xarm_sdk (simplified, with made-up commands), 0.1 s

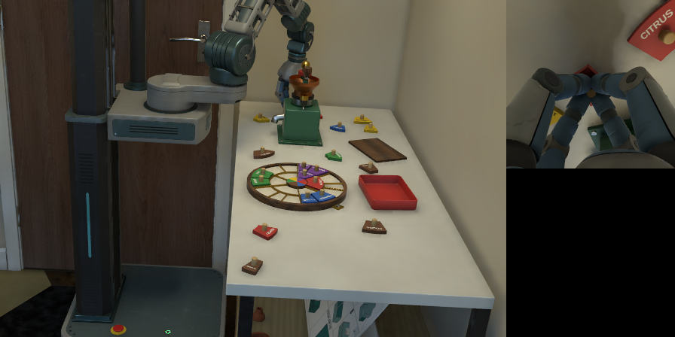R 435 336 50, -5 4 -100, 41 -91 -6, 6, tips 0 -12 158, 13 0 158, 0 14 157, -13 0 157. Base. Camera 249 -1911 783, 3 92 -40, 100 -1 6
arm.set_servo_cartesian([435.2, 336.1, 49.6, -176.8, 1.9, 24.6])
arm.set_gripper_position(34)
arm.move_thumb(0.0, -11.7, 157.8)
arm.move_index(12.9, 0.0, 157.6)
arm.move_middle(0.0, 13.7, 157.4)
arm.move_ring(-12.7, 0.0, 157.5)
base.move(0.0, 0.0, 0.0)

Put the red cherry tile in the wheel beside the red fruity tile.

arm.set_servo_cartesian([476.0, 322.6, 82.4, -176.8, 1.9, 34.6])
arm.set_gripper_position(0)
arm.move_thumb(0.0, 1.5, 151.2)
arm.move_index(-5.3, 0.0, 147.2)
arm.move_middle(0.0, -4.7, 146.8)
arm.move_ring(5.5, 0.0, 147.1)
